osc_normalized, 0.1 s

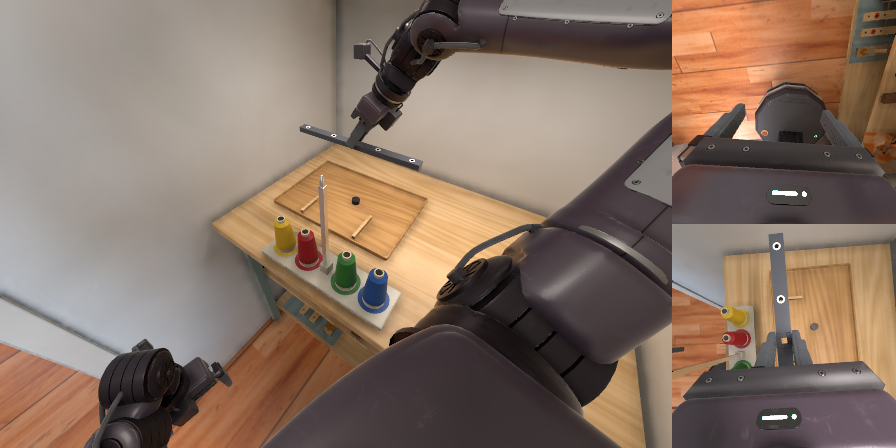R 471 -454 1113, 49 11 -86, 21 -98 0, 22. L 365 84 771, 0 0 -100, 0 -100 0, 110. Base. Head -43 45. Camera 112 -58 1374, 51 -48 -71, -68 -73 0

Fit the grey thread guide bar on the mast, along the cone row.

[-0.050, 0.102, 0.095, 0.000, 0.000, 0.000, 0.98, 0.000, 0.000, 0.000, 0.000, 0.000, 0.000, -1.00, 0.000, 0.000, 0.000, 0.000, 0.000]
